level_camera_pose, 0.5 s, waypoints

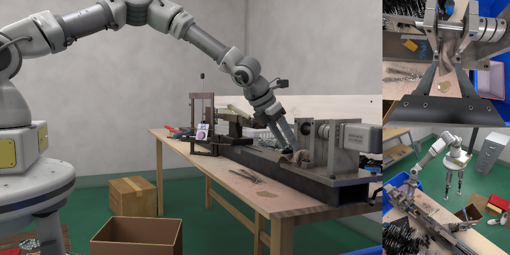R 276 136 782, 55 82 17, 30 0 -95, 46. Camera 1023, 0 11 99, 100 1 0
R569534446555582517530500405046

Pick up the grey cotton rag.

R574541447554582517530500405046
